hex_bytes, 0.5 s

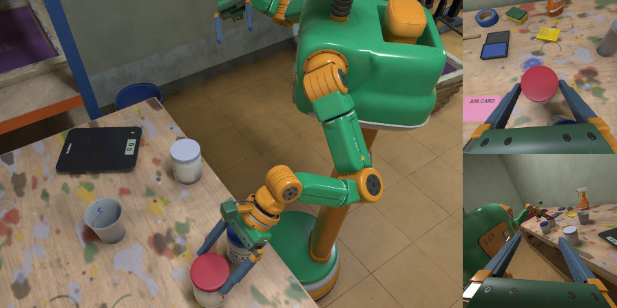R 8 519 896, 4 14 -99, -90 44 3, 80. L -34 692 306, -56 75 -36, -53 2 85, 80. Camera 791, 0 75 66, 100 0 0

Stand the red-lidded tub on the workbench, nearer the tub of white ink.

80080080080080080000080380380B80F80280B8E8
